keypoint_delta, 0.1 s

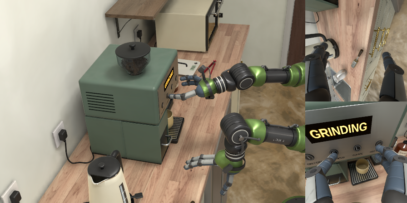R 38 839 1316, -86 26 44, 45 0 89, 92, tips 0 -55 146, 12 54 147, -12 54 147. L 105 976 982, -59 78 21, 73 63 -26, 126, tips 0 75 145, 12 -74 147, -12 -74 147. Camera 1077, -4 56 83, 100 7 0

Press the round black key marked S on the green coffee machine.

R535500488487501479514501526t500482499i500516500m500516500 L499500500
